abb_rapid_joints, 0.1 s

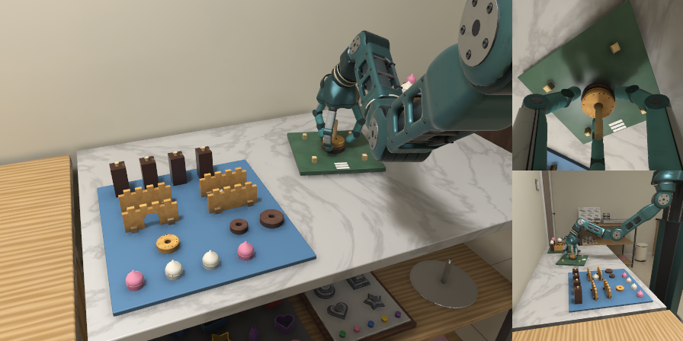R joints 36 43 68 22 -78 147, 566 -306 42, 0 1 -100, -100 2 0, 60, tips 0 -38 152, 33 19 152, -33 19 152. Torso joints 550. Base. Camera -66 398 514, 69 -51 -52, -60 -80 0
MoveAbsJ [36.4,43.3,68.1,22.5,-78.1,146.9], vmax, fine, tool0;
g_MoveTo 59.6;
Set_thumb [0.0,-38.0,152.4];
Set_index [33.2,19.2,152.0];
Set_middle [-32.8,19.0,152.2];
Set_torso [549.6];
Set_base [0.0,0.0,0.0];

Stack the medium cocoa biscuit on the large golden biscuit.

MoveAbsJ [36.3,43.4,68.9,22.4,-78.9,147.4], vmax, fine, tool0;
g_MoveTo 59.7;
Set_thumb [0.0,-37.9,152.3];
Set_index [33.0,19.7,151.9];
Set_middle [-33.1,18.8,152.2];
